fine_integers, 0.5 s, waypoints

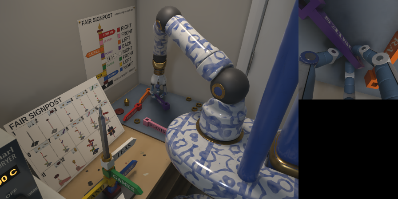R 477 -319 48, 1 0 -100, 100 -9 1, 17, tips 0 -17 146, 14 7 150, -13 11 147. Base. Camera -29 622 715, 43 -72 -54, -86 -52 1
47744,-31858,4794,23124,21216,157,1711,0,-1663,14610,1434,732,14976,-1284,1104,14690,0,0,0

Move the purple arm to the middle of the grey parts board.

47789,-31858,3361,23229,21127,766,231,0,-1488,14547,90,51,14337,-655,1359,14513,1,3,-1
